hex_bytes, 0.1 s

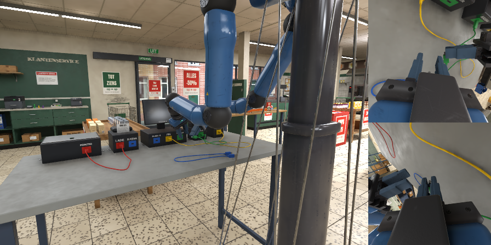R 48 244 1126, -49 67 -56, 44 74 50, 9. L -7 222 1066, 21 84 50, 78 -45 44, 32. Base. Camera 320, 0 15 99, 100 1 0

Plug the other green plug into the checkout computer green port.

83F7FD7F084F89C87DFFF7FF8688367AE8017E2A94800800800
